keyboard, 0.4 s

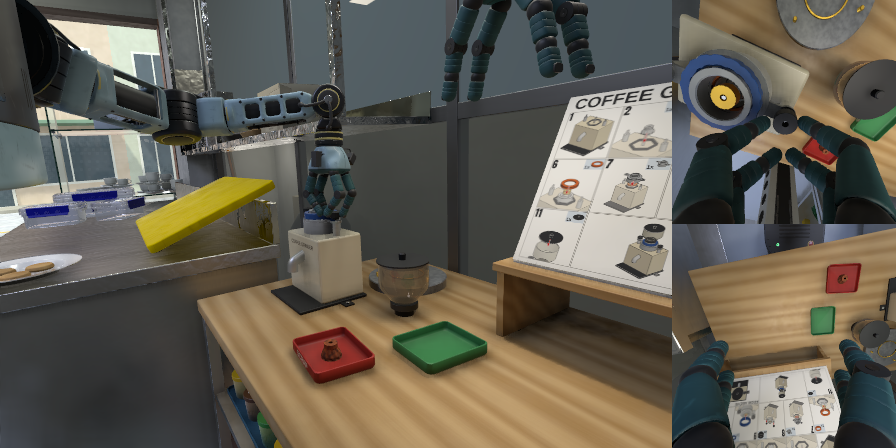R 175 -65 400, 0 100 0, -36 0 93, 112, tips 19 -66 131, 19 66 131, -19 66 131, -19 -66 131. L -21 117 792, -5 100 -7, 79 0 -61, 27, tips 19 22 131, 19 -22 131, -19 -9 127, -19 9 127. Base. Camera 324, -1 18 98, 100 6 0

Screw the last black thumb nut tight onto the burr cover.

L> d14 s1 q45 z5 index 0 1 0 middle 0 -8 2 ring 0 8 2
